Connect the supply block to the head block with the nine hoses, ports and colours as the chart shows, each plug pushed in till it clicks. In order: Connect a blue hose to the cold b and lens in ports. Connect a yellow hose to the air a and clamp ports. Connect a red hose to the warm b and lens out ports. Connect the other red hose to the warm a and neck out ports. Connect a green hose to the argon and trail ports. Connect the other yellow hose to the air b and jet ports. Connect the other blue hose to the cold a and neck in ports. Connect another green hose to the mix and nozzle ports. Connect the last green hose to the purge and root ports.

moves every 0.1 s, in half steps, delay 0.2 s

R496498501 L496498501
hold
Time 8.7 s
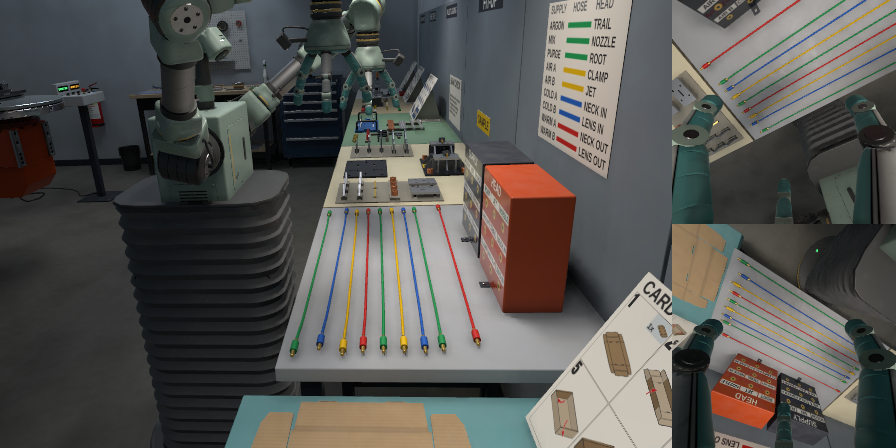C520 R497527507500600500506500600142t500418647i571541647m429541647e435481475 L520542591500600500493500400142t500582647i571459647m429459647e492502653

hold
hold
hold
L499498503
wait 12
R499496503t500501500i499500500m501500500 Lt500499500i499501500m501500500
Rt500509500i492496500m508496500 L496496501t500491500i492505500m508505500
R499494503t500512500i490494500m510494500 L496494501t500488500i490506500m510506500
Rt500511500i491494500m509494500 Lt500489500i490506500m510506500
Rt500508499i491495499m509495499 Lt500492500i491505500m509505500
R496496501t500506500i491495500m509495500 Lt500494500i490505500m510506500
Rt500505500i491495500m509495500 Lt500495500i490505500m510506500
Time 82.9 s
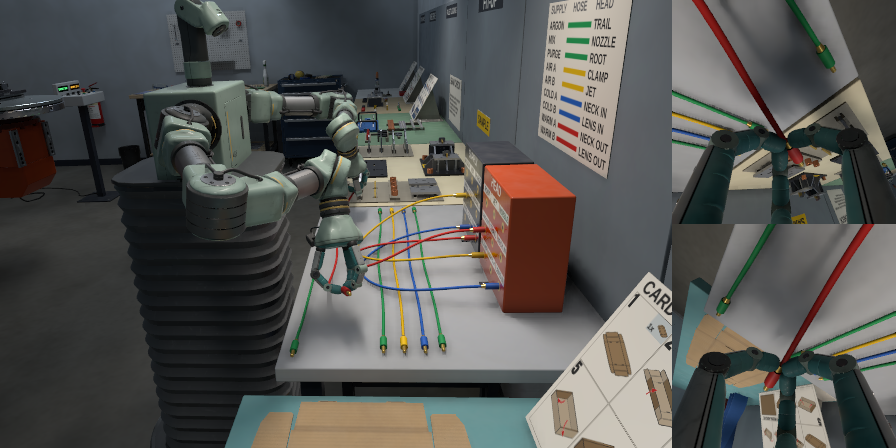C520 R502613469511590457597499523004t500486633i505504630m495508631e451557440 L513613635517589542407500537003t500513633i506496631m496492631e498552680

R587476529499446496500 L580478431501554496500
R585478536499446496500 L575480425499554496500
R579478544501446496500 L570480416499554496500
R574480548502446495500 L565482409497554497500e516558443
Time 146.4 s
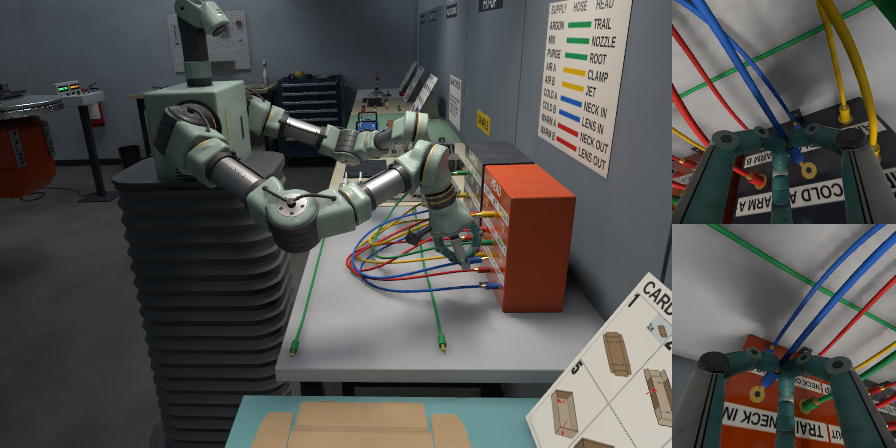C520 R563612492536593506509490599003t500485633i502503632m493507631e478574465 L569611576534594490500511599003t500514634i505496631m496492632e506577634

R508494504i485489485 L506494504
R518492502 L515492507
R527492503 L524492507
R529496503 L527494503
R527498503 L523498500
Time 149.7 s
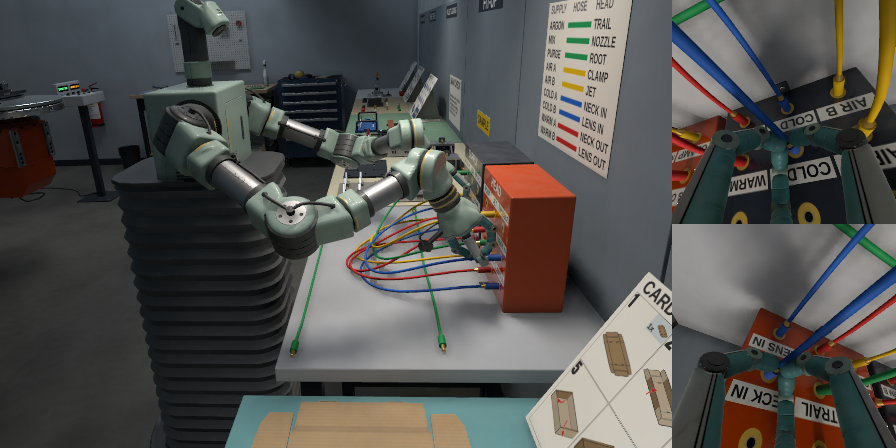C520 R573610491554584503508491599003t500486633i502503632m493507631e477577466 L579609576555583489497515599003t500514635i506497631m497493632e505581635

Rt500513491i488491486m512490488 L495494504t500485488i487507487m512510486
R501492502t500501497i504500497m498498497 L497494503t500498494i502499497m497502496
Rt500493500i516507501m488504501 L499494503t500508498i513492501m486495500
Rt500491501i519508501m487504502 L501494502t500510499i515491501m485494501
R499494503t500491501i519509502m488504503 Lt500510501i516491503m486495503
R499494503i509505501m495503501 L499496503t500504500i507496502m492499502
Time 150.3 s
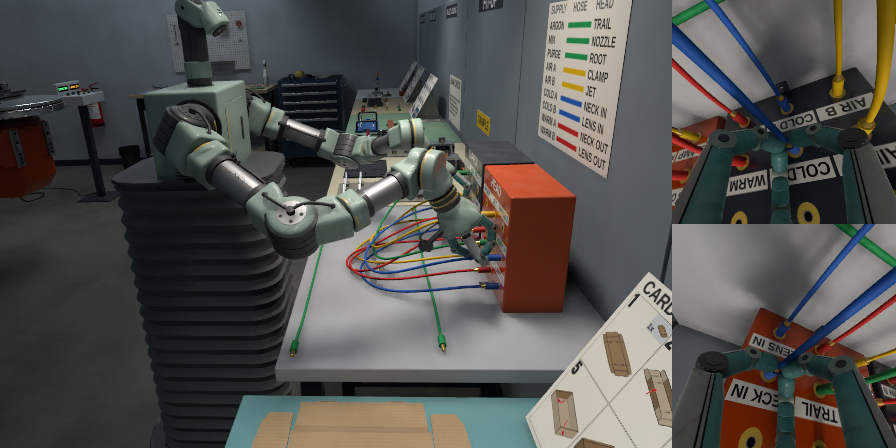C520 R573610491554584503508491599008t500484632i505505630m491508630e477577466 L579609576555583489497515599007t500515633i507495630m494491630e505581636

R491486503t500499500i502501501m497502501 L491486503i502499501
R482472502t500501500i498499500 L482472504t500499499i499501500m495501501
R468458501501502504500i498499500m497501501 L469450509501502504500
R458450500501506508500m499500500 L453434512503502509500m497500501
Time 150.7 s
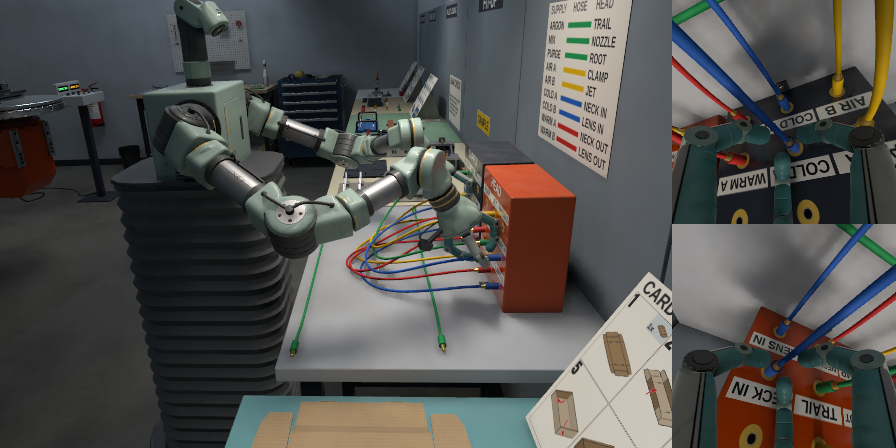C520 R573609491554584503508491599032t500475633i522512633m482511632e477577466 L579609576555583489497515599030t500524633i521487633m483489632e505580636

R439448496500512513500 L433418520508500516500m500499500
R423454491500520517500 L415414530510494522500
R406470480502532518500 L404428547510482522500
R396490471502542516500e462482458 L399450561509470518500m501500500
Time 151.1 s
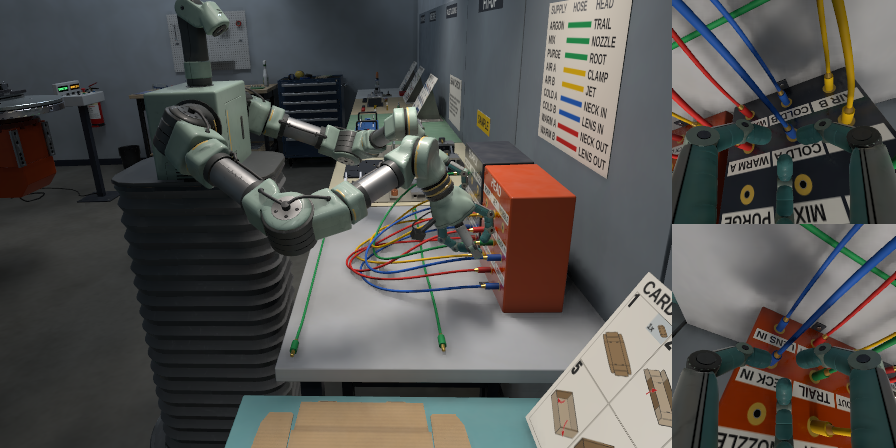C520 R568603491552586502510491599031t500477633i520511633m480512633e476574462 L574601577553584490497514599031t500523632i520488633m479489633e506577637

R389508463501548515500 L396474573505458515500
R388518459500552511500 L396488579504452511500
R387522457500552511500 L398496583501448510500
R387522457501554508500 L398500583501446510500
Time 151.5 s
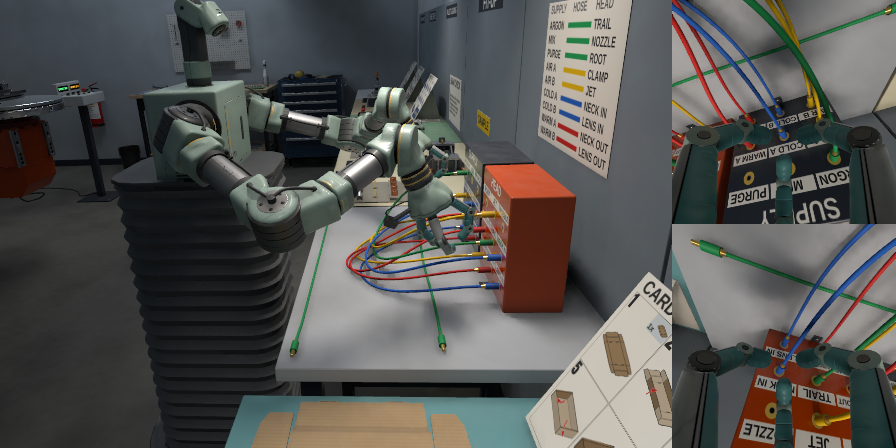C520 R554600487545589494529492595031t500477633i520511633m480512633e470570456 L559592584545589499485509598031t500523632i520488633m480488632e508569644

R387522457501552508500 L398504583501446510500e495418570
R387522455501554508500 L398508583501446510500e491420565
R387524455501552508500 L398516583501446510500e487432560
R388524455501554508500 L398522583501446510500e484442557
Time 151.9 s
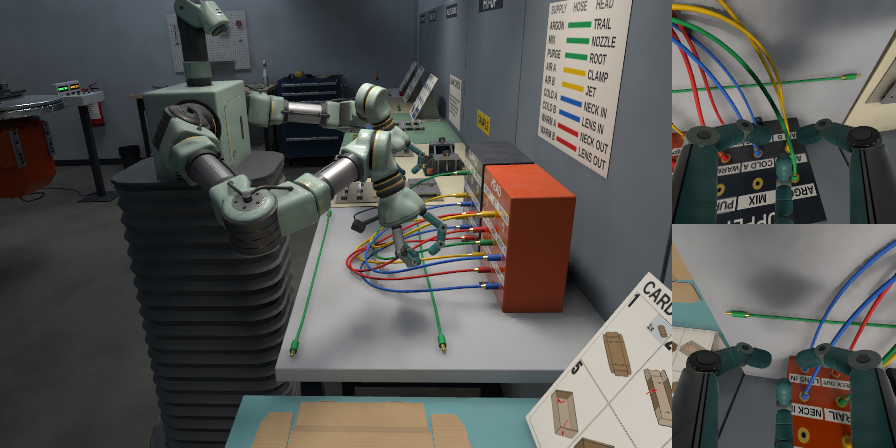C520 R537604480538591483554493584031t500477633i520511633m480512633e461567448 L544592596540591511460507591030t500523632i520488632m480488632e508556657

R388522455501554508500 L396530584499446509500e480456556
R388522455503554508500 L396536584499446509500e478468557
R387522455503554508500 L398544583498446507500e475484555
R387522455505552507500 L397552581498446507500
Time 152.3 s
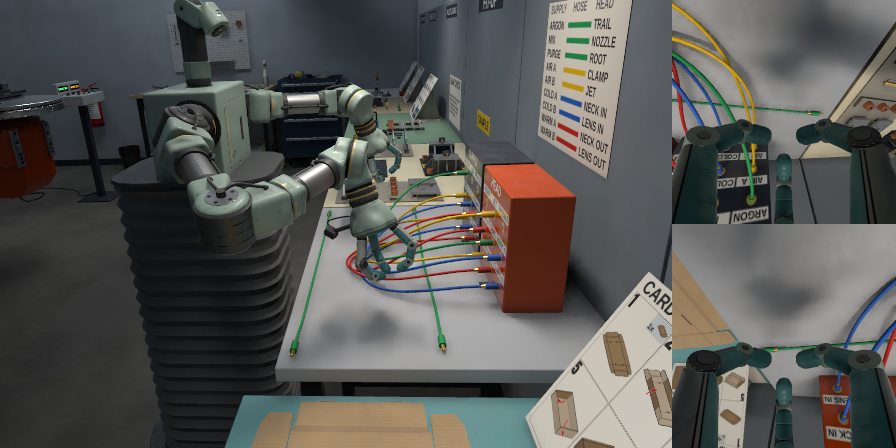C520 R520608472528592474575495566031t500477633i520511633m480512633e451563442 L529595608532592521437505577030t500523632i520488633m480488632e506546666

R387522455504552505500 L397556581498446507500
R388522455504552505500 L397560581496446508500
R388524455504554505500 L397564581496446508500
R390522454504552505500 L401562580496448506500e456536567
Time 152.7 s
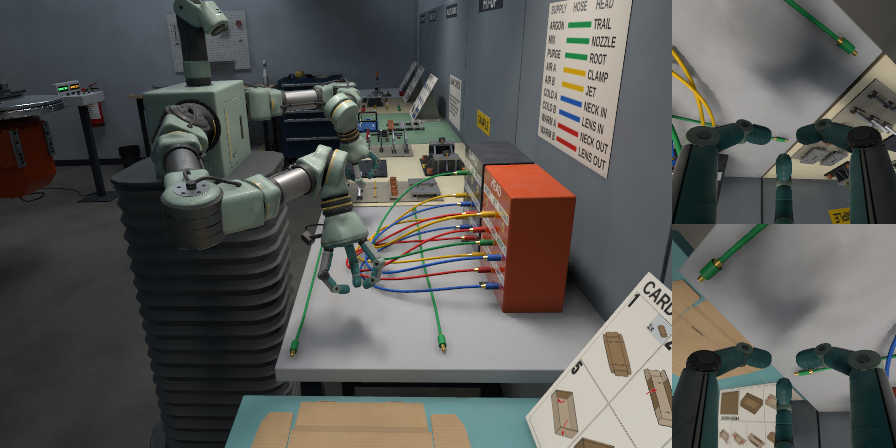C520 R503612465518594470590497544031t500477633i520511633m480512633e440559436 L514602620523594527418503557030t500523632i520488632m480488632e502544674

R398520458504550505500 L408558575498452505500e456540560
R408518462504544505500 L418550567498458505500
R426514471501534504500 L434540553498466505500
R446510479501526504500 L450530539499474503500
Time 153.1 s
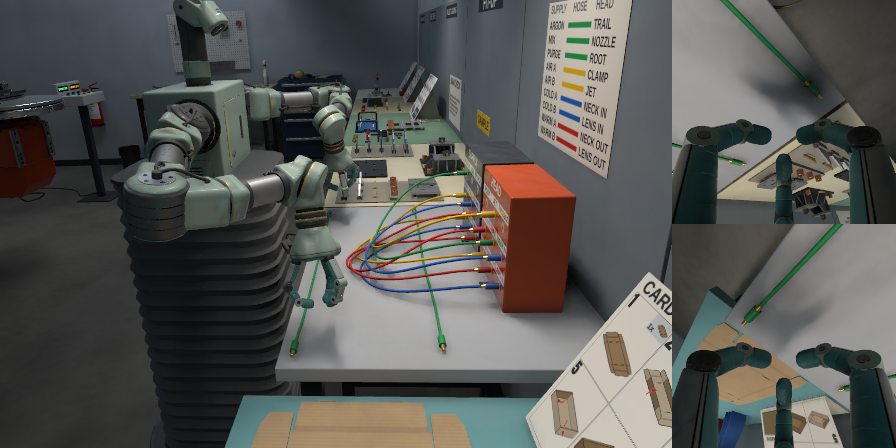C520 R487616458508595468598498518031t500477633i520511633m480512633e428553433 L499612632512595530406502533030t500523632i520488632m480488632e496548684

R466504489 L468518524
hold
hold
R496498499
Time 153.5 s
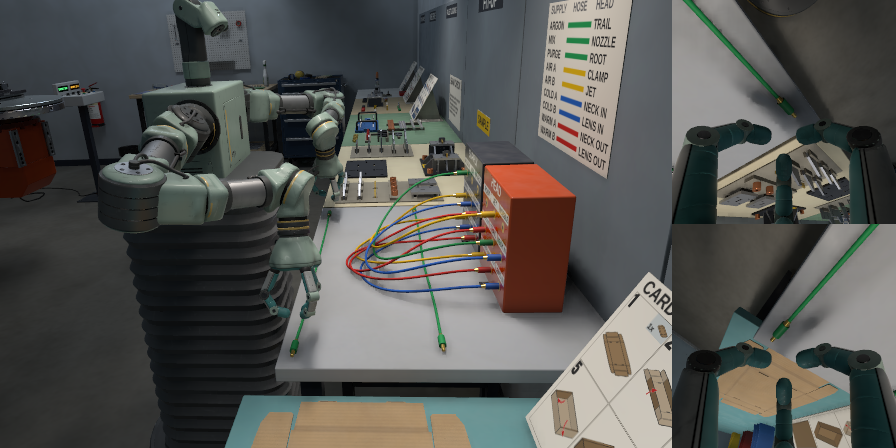C520 R477618454501595469600500502031t500477633i520511633m480512633e421549432 L490618639506595531402500518030t500523632i520488633m480488632e491552690

hold
hold
R498512505 L499514496
R498530511 L499532492498500501500
R497556516501498497500 L497558486
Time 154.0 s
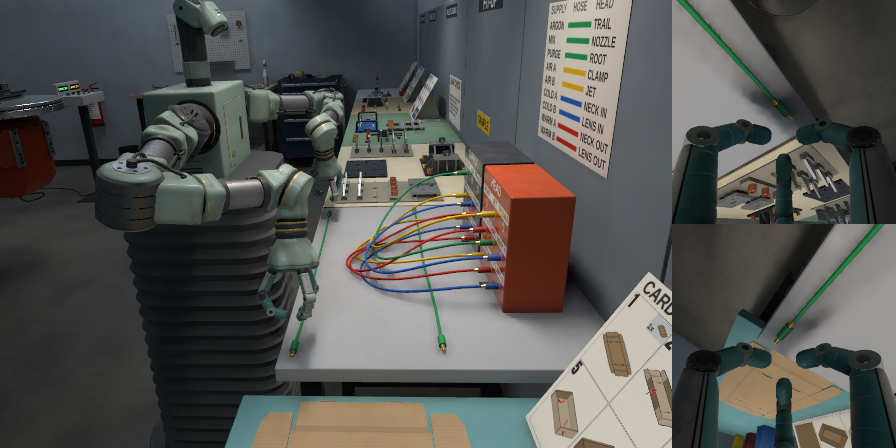C520 R476618454500595469600500501031t500477633i520511633m480512633e421549432 L490618639505595531401500516030t500523632i520488632m480488632e490552690

R497574516 L499574485
R496574512 L498574488
R497564510t500504500i496498500m504498500 L498564494t500496500i497502500m503502500e489560493
R498546505t500512500i489494500m510494500 L497546497t500488500i490506500m510506500e489548498
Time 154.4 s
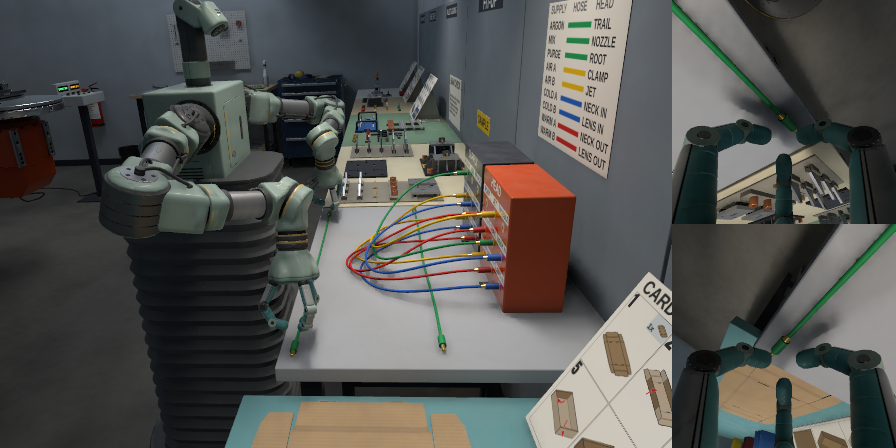C520 R476626455501595469600500502031t500477633i520511633m480512633e422552432 L490626637505595530401500516030t500523632i520488632m480488632e491557689

R498532505t500505500i496498500m504497500 L496532501t500496500i496503500m504503500
R497522503t500504500i495497500m505497500 L496522501t500497500i496503500m504503500
R496514501t500499500i495497500m501500500 L498514501t500503500i495503500m501500500
Rt500499500i497497501m500499500 L497512503i497502501
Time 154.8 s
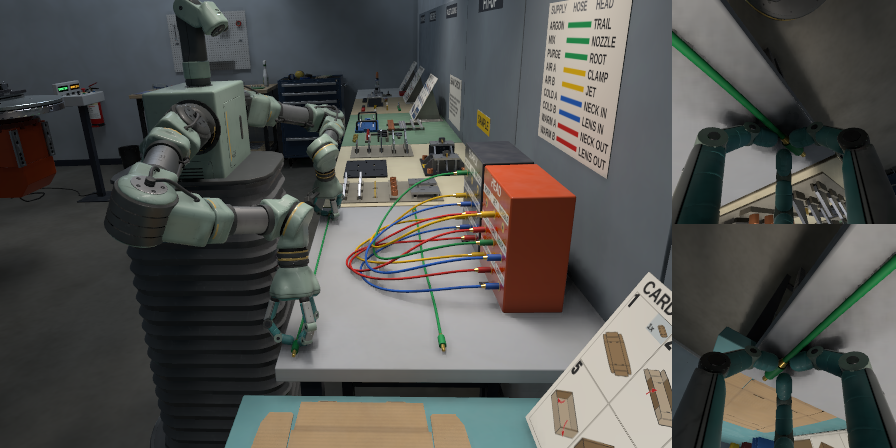C520 R476634456501595469600499502016t500484633i513508633m486509633e424555432 L490634636505595530401500516017t500516633i514492632m486491633e490565688

Ri497497501 Li497502501
R497508497i498497501 Li497502501m499500500
Ri498497501 L498508505i498502501m499500500
Ri498497501 Li498502501
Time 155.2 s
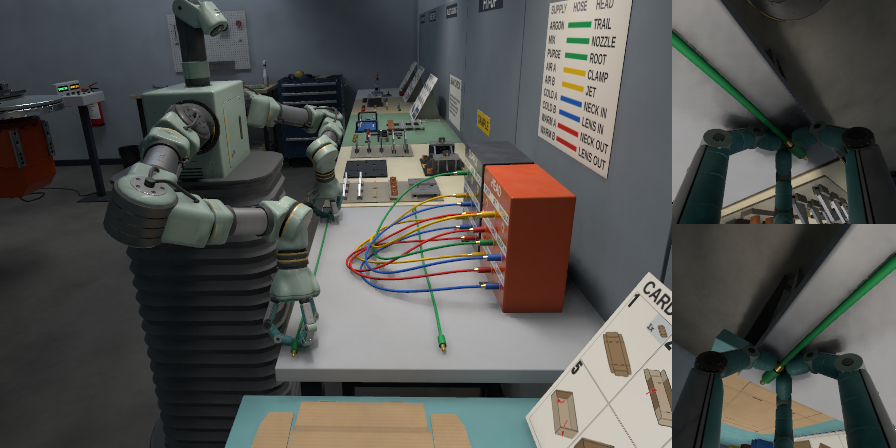C520 R476634457502595470600498502013t500483633i508506632m486508633e424556433 L490634636506596529401501517014t500518633i509494631m487492633e489567688

Ri498497501 Li498503502
Ri498497501
Ri498497501 Li498503502
Ri498497501 Lt500498499i501501500m501501499
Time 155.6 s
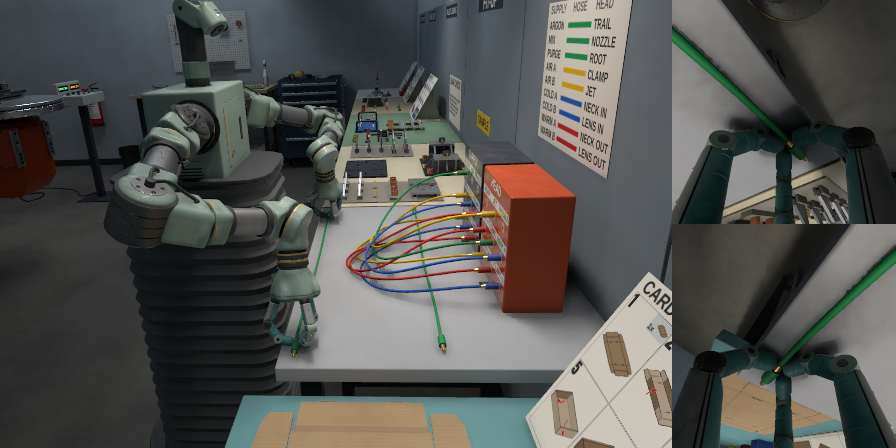C520 R477634457502595470600498502011t500482633i505504632m486508633e424556433 L490635636506596529401501517012t500519633i505495631m486492633e489567688

Rt500507496i494495495m509495494 Lt500491496i494505494m510506494
Rt500514492i487491487m517491487 Lt500485491i486510486m518510486
Rt500519487i482487478m522488480 Lt500482488i482512481m521512481
Rm519488482 Lt500482488i482512482
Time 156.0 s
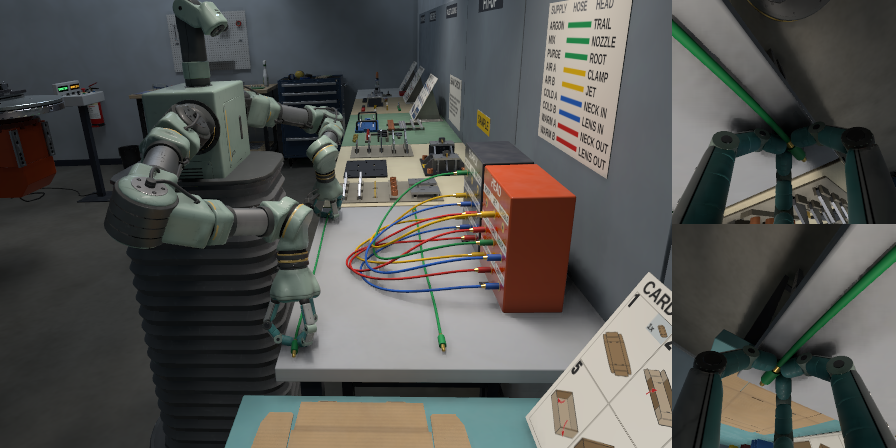C520 R477635457502595470600499502007t500483632i502503631m489507631e424556433 L490635636505596529401501516007t500517632i503496630m489493631e489567688

R495500498495500504500i482487480 L495500504505500502500m517513483
R496490499491500503500m517488484 L496490501509500501500
R496478501486500503500 L496478499515500501500i482513481m518513483
R498462505480500503500t500517489 L497464497519500500500t500483488i481513481
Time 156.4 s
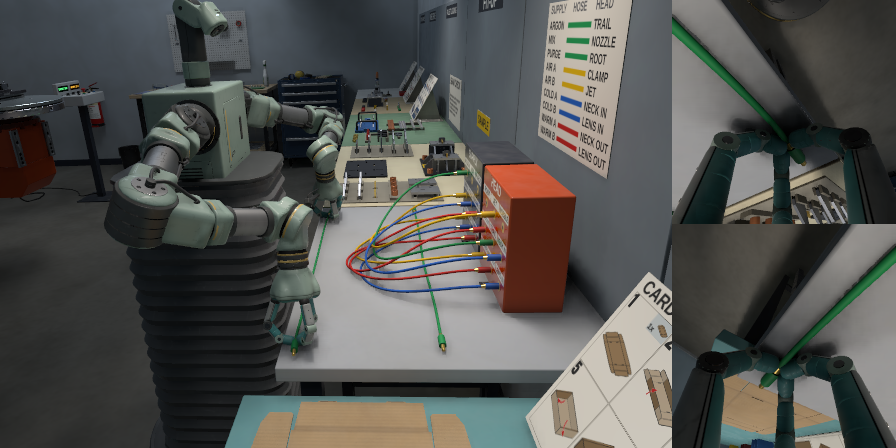C520 R476634457502595470600499502003t500485631i502503630m492507630e424556433 L490635636505595530401500516004t500515632i503496630m492492630e489567688

R498454507479500501500t500517488i481487480 L498454494521500499500
R499456509480500503500t500516489i482488482m516489485 L498456494521500499500t500485490i484511485m514512486
R498466507485500501500t500513492i486490487m512491490 L497466497t500487491i486510487m513510488
R499478504490500501500 L497478499510500499500
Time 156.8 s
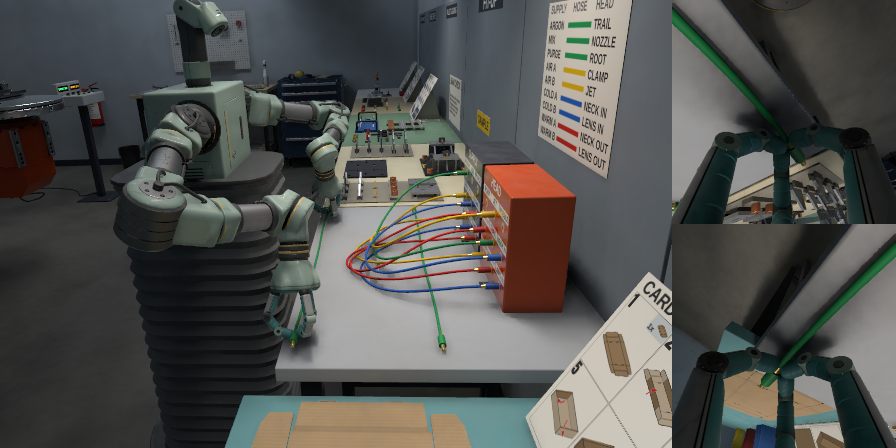C520 R476630457500592461600500502003t500485632i502503631m492507630e426557433 L490630635505592538401499516004t500515632i503497631m492493631e495562682

Lt500486491
Rm512490489
hold
hold
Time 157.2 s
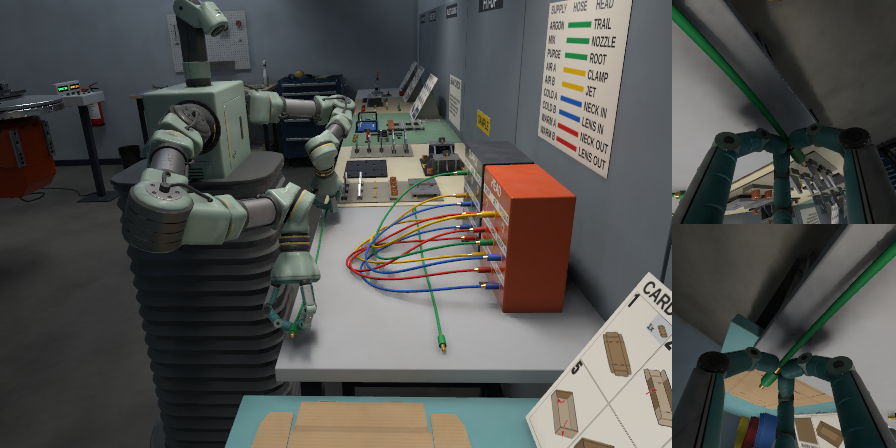C520 R476627457500590456600501502004t500485632i502504631m492507631e429558434 L490627635506590543401498516004t500515633i503497631m492493631e500556677

Lm513511488
R503490503500498500500 L502492499500502500500
R512480509500496500500 L509482495500504500500
R528464513499490498500 L523464488499510498500
R548450517499482498500 L541448479499518498500e512464485
R572442519499474496500 L562436472501526497500e514460480
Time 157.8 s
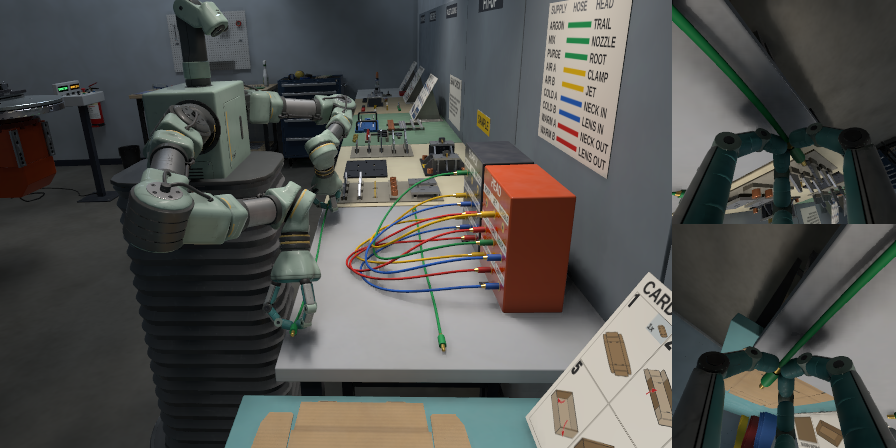C520 R477626457500590456600501502004t500485632i502504631m492507631e429558434 L490626635506590543401498517004t500515633i503497631m492493631e500556676

R593440518499464496500 L584430466501536497500
R610444518497456497500 L601430462503544497500
R619450517497452499500 L611434461503548497500
R620454517495450498500 L615438459503550497500e509488484
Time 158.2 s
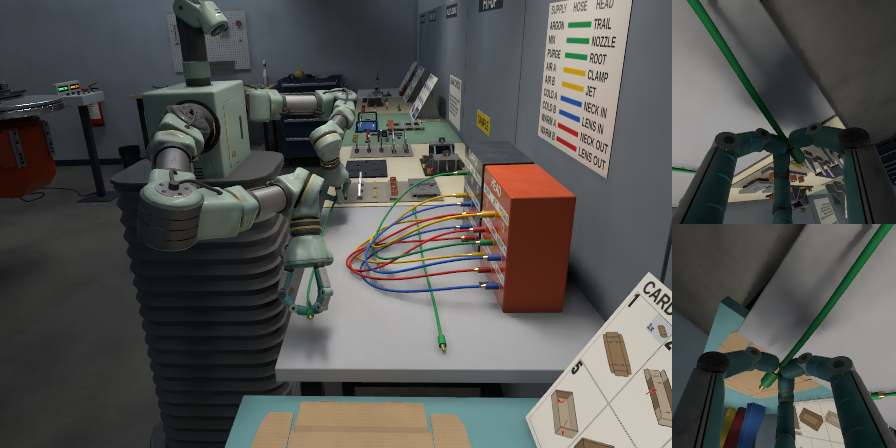C520 R486619460506590456599500513004t500485632i502504631m492507631e434559435 L498618631512590543404499528004t500515633i503497631m492493631e502550674

R620454517497448497500 L616440457501550497500e507508483
R619454519497448497500 L616442455501552497500e507518483
R618452522499448496500 L614444451499552496500t500485490i485511486m514511487e508514480
R616450527501448496500 L611446448499552496500t500486491m513511488
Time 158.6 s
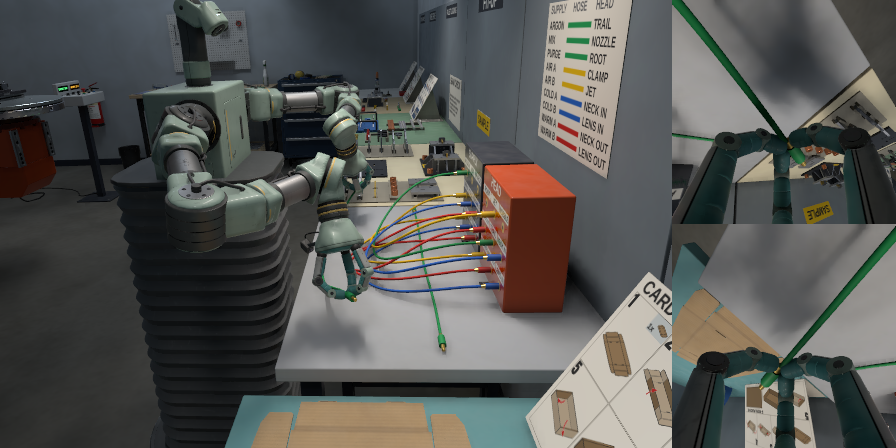C520 R504612462517589458593500538004t500485632i502504631m492507631e444561438 L515609625523589539414500551004t500515633i503497631m492493631e504546671

R614450530501448496500 L610448446498552494500t500484489i484511484m515512485
R613446532502448495500 L609448442496552495500t500483487i482512481m517513483
R613444532502448495500 L608450440496554495500t500481486i480513479m519514481
R609446533502448495500 L606452439497552497500e510566452
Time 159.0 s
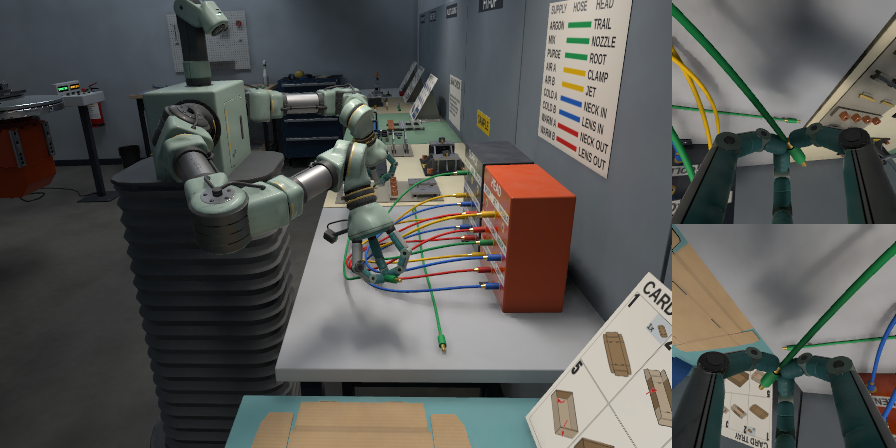C520 R522606465529589464579499561004t500485632i502504631m492507631e452564442 L533601617533589531430501571004t500515633i503497631m492493631e505548668

R604446537503448497500 L601456437495552498500e511568441
R596452543504448499500t500514491i485489485m513490488 L591460434496550499500
R586454546504448501500i485489487m513490489 L578468428494550500500
R574460552505448502500t500513492i486489487 L564474422492548503500
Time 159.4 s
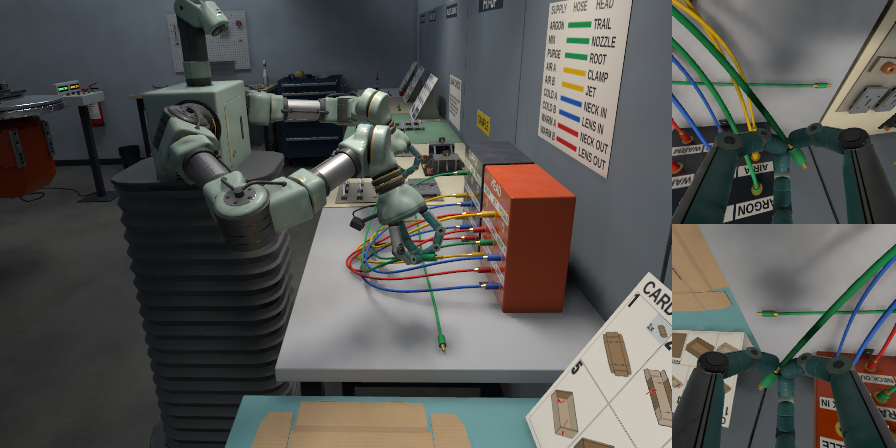C520 R540598470538589475561496579004t500485632i502504631m492507631e461565447 L550594607541589520451503587003t500515633i503497631m493493631e507555662

R559466560506448504500 L549482417492546507500m519514480
R547470566507448508500t500514491i485489486 L535486413491544510500
R537474570508450510500 L525492408491544512500e510524414
R534484566508454510500 L522502412491540512500t500482488i481513481m518513483
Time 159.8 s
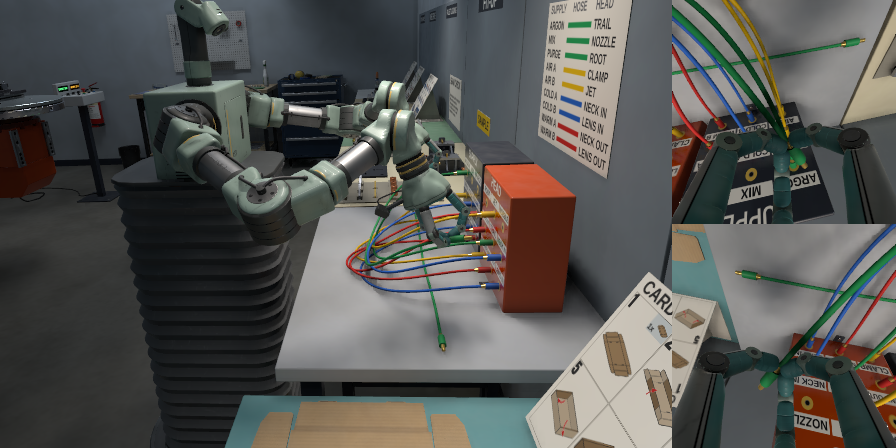C520 R552593478542590488538495592003t500485633i502503632m492507631e470565453 L561590595543590506474506596003t500515633i502497631m493493632e509562651

R537502561506460511500 L524518419491534512500t500486490i485510486m514511487
R536518547505470507500 L527528438493526509500
R533528533502480506500 L526534459t500485490
R523526517 L520530478t500484488i483512483m516512484
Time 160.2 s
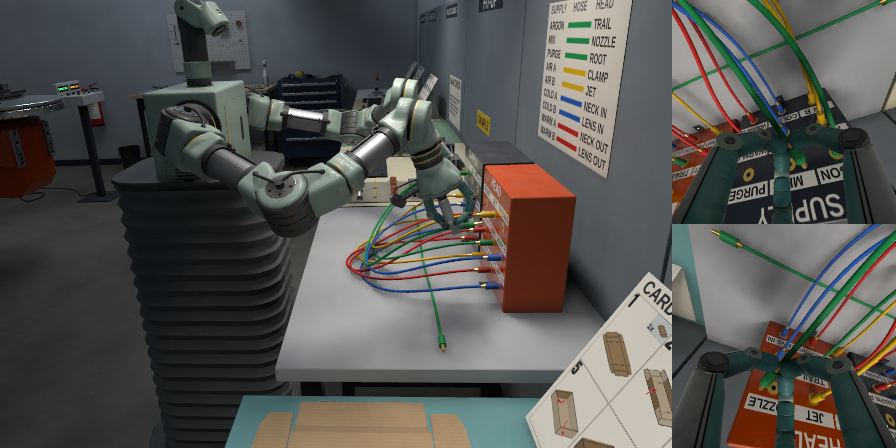C520 R558590488538592501515492599003t500485633i502504632m492507631e477564459 L565590581537593494494509599003t500515633i502497632m493493632e510565639

R512516511 Lt500485490i485511486m514511487
L504506499499502498500
hold
hold
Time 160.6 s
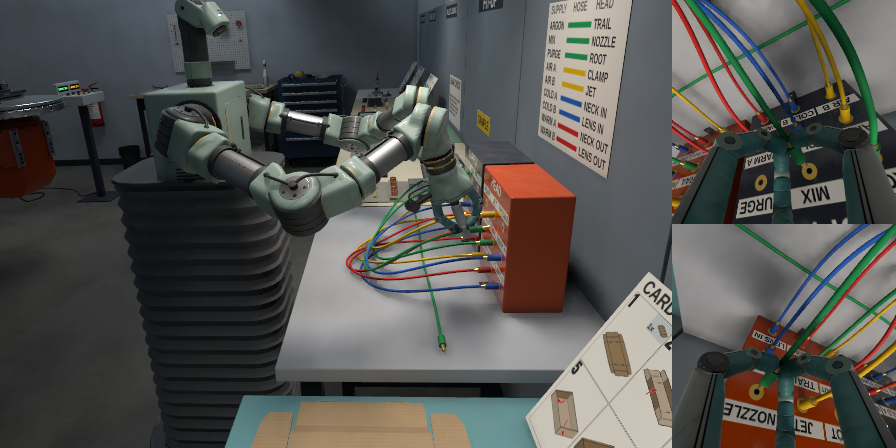C520 R563595491535593506506492599003t500485633i502504632m492507631e481566464 L569595576533594490501511599003t500515633i502497632m493493632e510568633

hold
hold
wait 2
R497496503
L495496504
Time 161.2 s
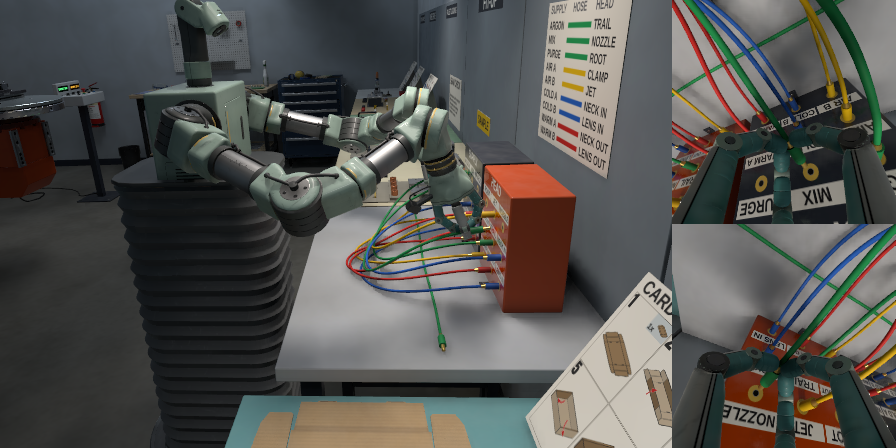C520 R563595492536593506506492599003t500485633i502504632m492507631e481566464 L570596576534593489502511599003t500515634i502497632m492493632e509568633

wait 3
R507494502 L506494504
R518494502 L514492504
R526494501 L522492503
R528496501 L524494502
R526498501e525504534 L523498500
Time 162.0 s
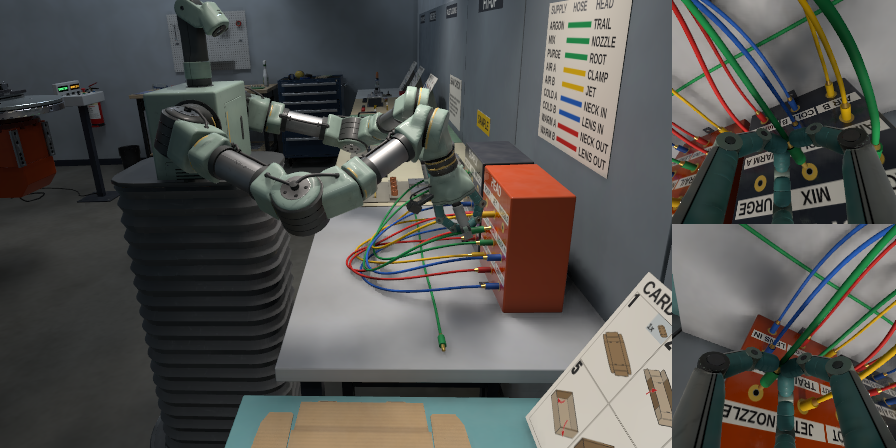C520 R564595492536593506506492599003t500485633i502504632m492507631e482566465 L570595576534593489502511599003t500515634i502497632m492493632e509568633

R522500503e521504531 L521498499
R518500504 L516500498
R515500505 L512498498
R510494503499500496500 L509494501500500494500
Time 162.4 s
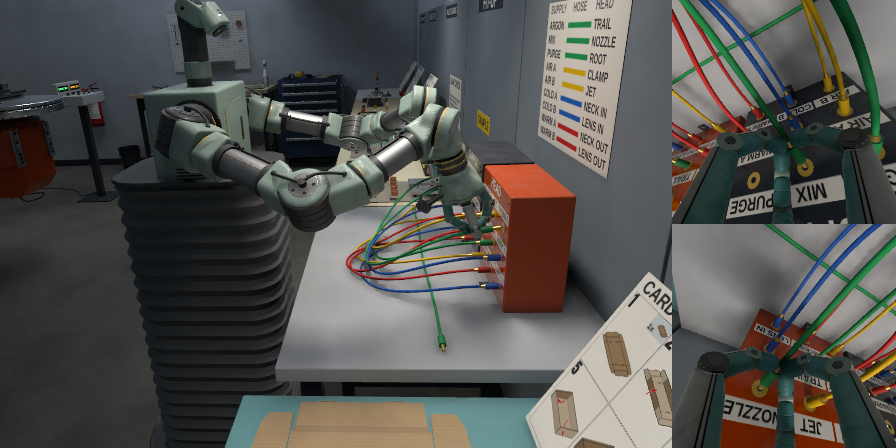C520 R568595491536593506506492599003t500485633i502504632m492507631e485566469 L574595576534594489502511599003t500515634i502497632m492493632e510566631

R507490502499502492500 L505488502499500490500
R506484500500502487500t500516490i483488483m515489486 L504484505498498484500
R508482499498502484500t500517488i481487480m517488483 L505480507500498481500t500483488i483512483m516512485
R510484499500502481500t500519487i480486478m519487481 L506484506499498479500t500481486i481513480m518513482
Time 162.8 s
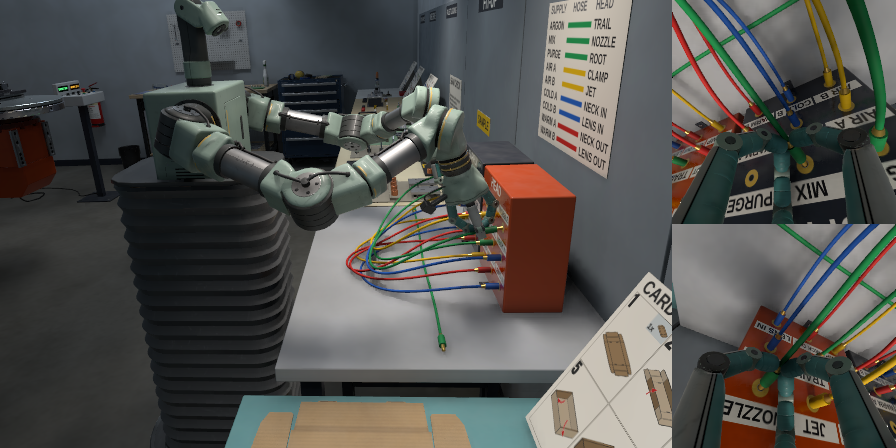C520 R570595492536593505506492599003t500485633i502504632m492507631e485566470 L576595575535593489502511599003t500515634i502497632m492493632e510566629

R511484500499502479500 L510486505498498477500t500480484i479514477m520514479
R511490500499502479500t500519486 L512488504497496473500
R515490501498502477500 L514490504497496473500i479513478
R525492500 L522492503m519514480
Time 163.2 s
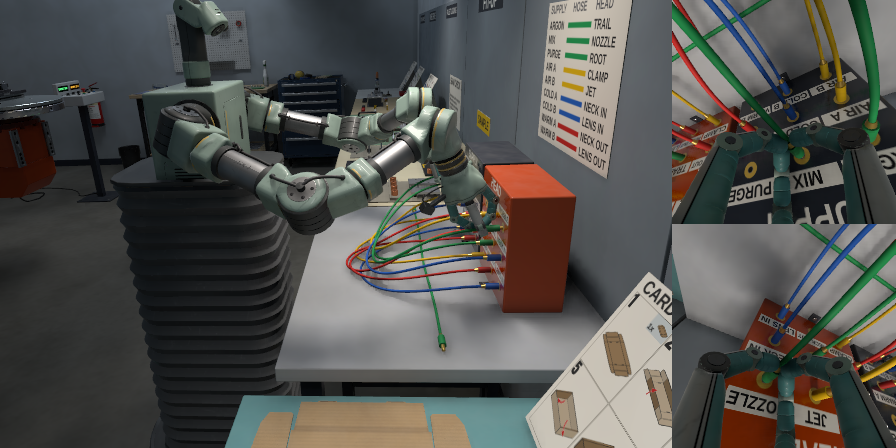C520 R571594491544590505507492599003t500486633i502504632m493507631e484568469 L577593575544589489502511599003t500515634i502497632m493493632e509568632

R534492501498500488500 L530492502499498485500
R534492501 L533494503
L529494503t500479484
R524494502 L520492503
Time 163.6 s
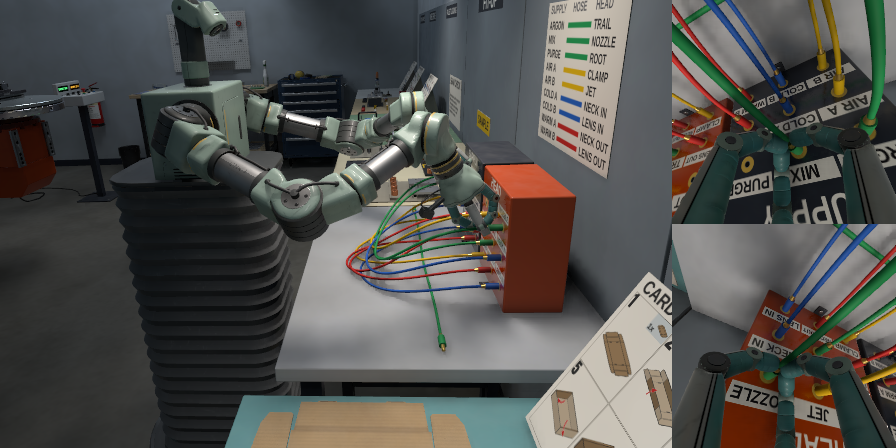C520 R573593491551586504507492599003t500486633i502504632m493507631e482570468 L579593575553584489502512599003t500515634i502497632m493493632e508571633

R520494502 L516492503i479513478
R511494502 L508492504
R503494503 L499492504
R499494504 L496492506
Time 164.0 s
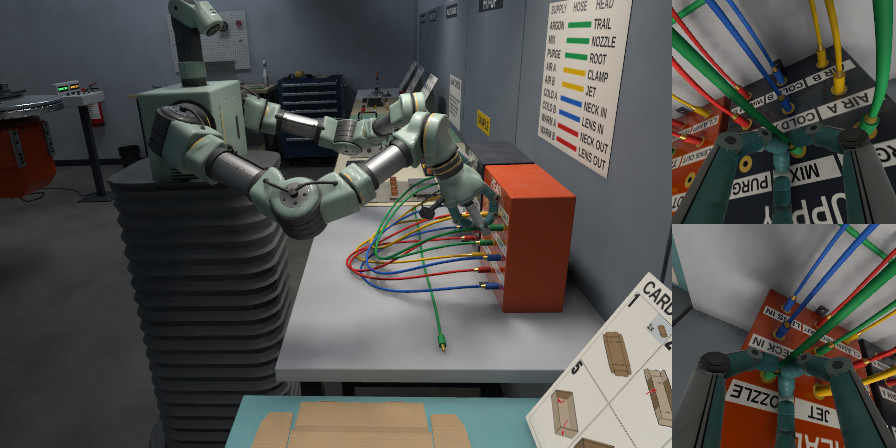C520 R573593491552586503507492599003t500486632i502504632m493507631e483570469 L579593575554583489502512599003t500515634i502497632m493493632e508571632

R497494503 L492492507
hold
hold
hold
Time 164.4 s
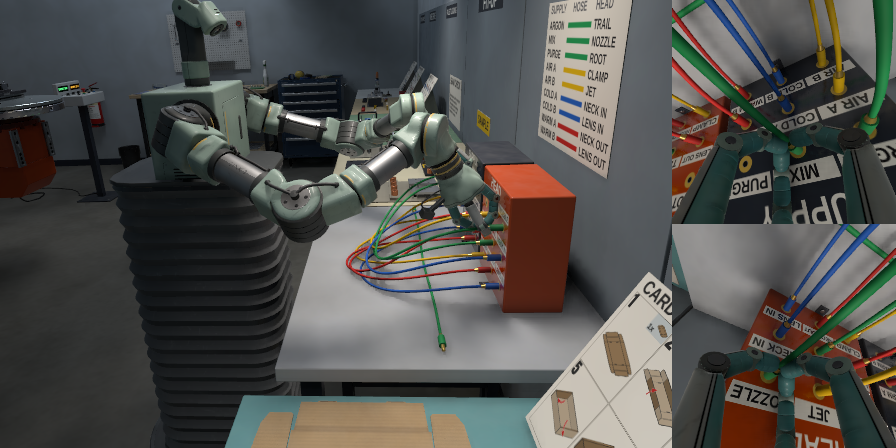C520 R573593491552585503507492599003t500486633i502504632m493507631e482570467 L579593575555583489501512599003t500515634i502497632m493493632e508571634

R499492504 Lm520515479
L495492504i479514477
hold
hold
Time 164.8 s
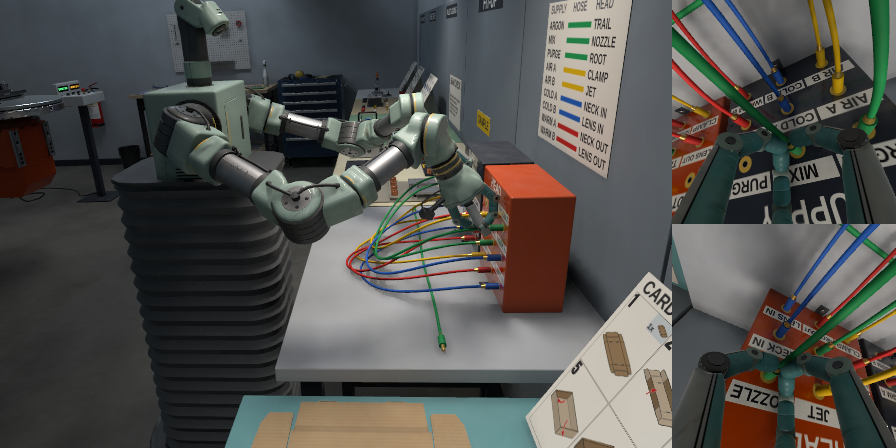C520 R573593491552585503507492599003t500486633i502504632m493507631e481571467 L579593576555583489502512599003t500515634i502497632m493492632e508571635

Rt500512491i488491486m512490488 L495492504t500486489i487509486m513511486
R499492504t500501498i504500497m499498497 L497492503t500498496i504500496m499503495
Rt500492501i516507501m489504501 L499492503t500507498i516492500m488497500
Rt500491502i519508501m488504502 Lt500508499i519491501m487496501
R499494503t500490502i519508502m488504503 L499496503t500509499i519491502m488496502
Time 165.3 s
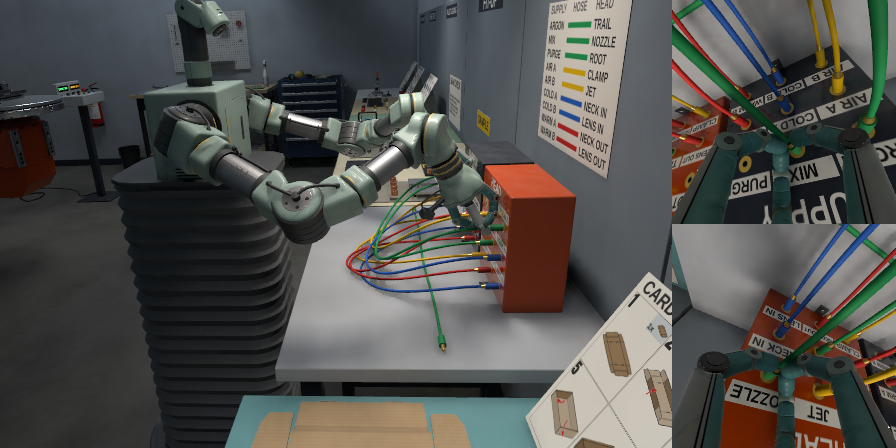C520 R573593491552585503506492599005t500485632i503504631m492508630e481570467 L579593576555583489502512599006t500516634i504496631m492492631e508571635

R498494501t500493500i509504501m494502501 L497496503t500504500i508496501m494497501
R492486501t500499499i502501501 L491486503i502499501
R481470500 L480472505t500499500m495498502
R464452500501504504500t500502500m498501501 L465452508501500508500
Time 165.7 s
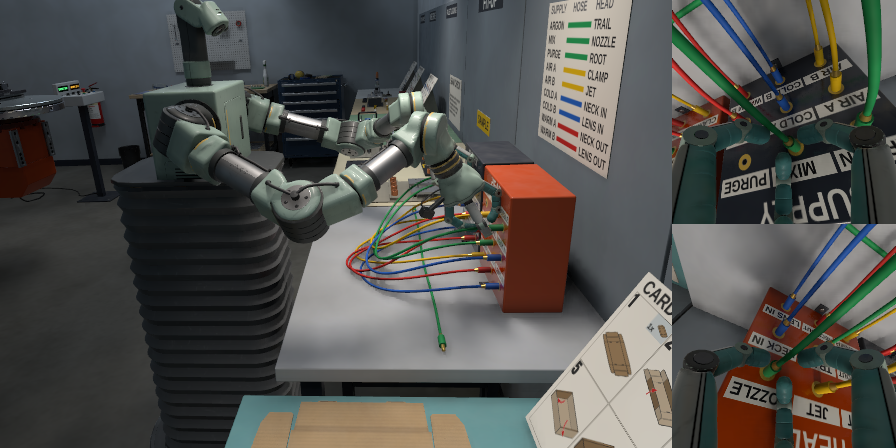C520 R573593491553585503506492599032t500475633i522512632m482511632e481570467 L579592576555583489502512599030t500524632i522488632m483489631e508571635

R447440500503510509500i499500500 L450440514503498516500i499501500
R438450492503522514500 L442440529505488521500m500501500
R438470482502534518500 L444448545506476523500m501501500
R449500471502544516500 L457466564505462520500
